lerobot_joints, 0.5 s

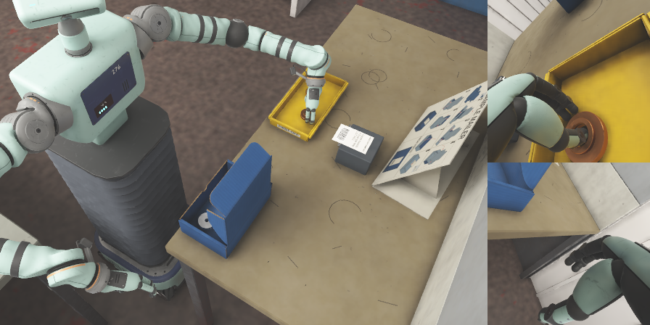R joints 35 101 -47 116 104 -34 7, 430 -372 1042, 7 3 -100, 88 48 7, 62, tips 13 2 105, 18 76 106, 4 77 105. L joints 34 56 -20 57 123 -88 -49, 506 435 918, 1 -2 -100, -48 87 -2, 21, tips 13 -22 104, 17 -56 105, 3 -56 105. Torso joints 329. Base. Camera 816 -519 2063, -29 48 -83, 85 52 0
{"right_j1.pos": 34.7, "right_j2.pos": 101.0, "right_j3.pos": -47.0, "right_j4.pos": 115.7, "right_j5.pos": 103.8, "right_j6.pos": -34.1, "right_j7.pos": 7.0, "right_grip.pos": 77, "right_thumb_x.pos": 13.0, "right_thumb_y.pos": 2.2, "right_thumb_z.pos": 104.8, "right_index_x.pos": 17.7, "right_index_y.pos": 76.2, "right_index_z.pos": 105.6, "right_middle_x.pos": 3.8, "right_middle_y.pos": 76.7, "right_middle_z.pos": 105.3, "left_j1.pos": 34.5, "left_j2.pos": 56.2, "left_j3.pos": -19.6, "left_j4.pos": 56.9, "left_j5.pos": 123.2, "left_j6.pos": -88.5, "left_j7.pos": -49.1, "left_grip.pos": 27, "left_thumb_x.pos": 12.8, "left_thumb_y.pos": -22.3, "left_thumb_z.pos": 104.2, "left_index_x.pos": 17.4, "left_index_y.pos": -56.3, "left_index_z.pos": 105.2, "left_middle_x.pos": 3.3, "left_middle_y.pos": -56.4, "left_middle_z.pos": 105.1, "t1.pos": 329.1, "forward.pos": 0.0, "left.pos": 0.0, "turn_left.pos": 0.0}

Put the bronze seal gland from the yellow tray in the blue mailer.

{"right_j1.pos": 34.7, "right_j2.pos": 100.9, "right_j3.pos": -47.0, "right_j4.pos": 115.7, "right_j5.pos": 103.8, "right_j6.pos": -34.1, "right_j7.pos": 7.1, "right_grip.pos": 77, "right_thumb_x.pos": 13.1, "right_thumb_y.pos": 1.8, "right_thumb_z.pos": 104.8, "right_index_x.pos": 17.5, "right_index_y.pos": 75.9, "right_index_z.pos": 105.5, "right_middle_x.pos": 3.8, "right_middle_y.pos": 76.9, "right_middle_z.pos": 105.3, "left_j1.pos": 35.1, "left_j2.pos": 56.1, "left_j3.pos": -20.7, "left_j4.pos": 57.1, "left_j5.pos": 121.7, "left_j6.pos": -88.6, "left_j7.pos": -48.3, "left_grip.pos": 0, "left_thumb_x.pos": 14.0, "left_thumb_y.pos": -36.8, "left_thumb_z.pos": 100.7, "left_index_x.pos": 17.4, "left_index_y.pos": -46.6, "left_index_z.pos": 102.5, "left_middle_x.pos": 3.3, "left_middle_y.pos": -50.8, "left_middle_z.pos": 103.5, "t1.pos": 329.0, "forward.pos": 0.0, "left.pos": 0.0, "turn_left.pos": 0.0}
